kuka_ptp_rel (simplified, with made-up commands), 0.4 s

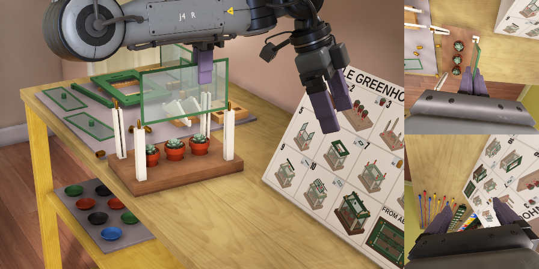R joints -13 20 -15 113 22 -81 34, 405 -304 261, 32 -22 -92, 56 83 0, 94. L joints -13 3 -36 108 -42 -98 -87, 236 3 233, 0 0 -100, 27 -96 0, 7. Torso joints 726. Base. Camera -17 -1251 688, 18 89 -42, 98 -20 0

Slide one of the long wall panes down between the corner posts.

L: PTP_REL {A1 1.03, A2 1.12, A3 -1.04, A4 -1.68, A5 0.13, A6 1.90, A7 1.27}
L: GRIP(0.0)
